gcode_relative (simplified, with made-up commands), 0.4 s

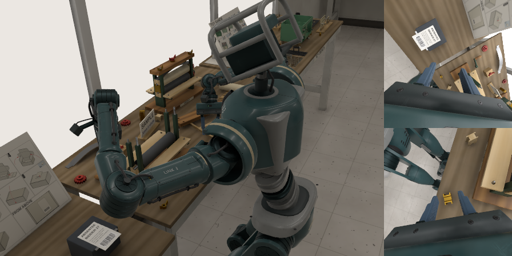R 327 -220 116, -27 46 -85, 88 48 -2, 48. L 395 318 307, 24 0 -97, 75 -64 19, 58. Base. Camera -367 1016 986, 46 -72 -51, -86 -51 -5

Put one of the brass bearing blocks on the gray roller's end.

T1 G91 G1 X-5.6 Y-8.1 Z-29.2 A1.4 B0.3 C0.9 S47.6
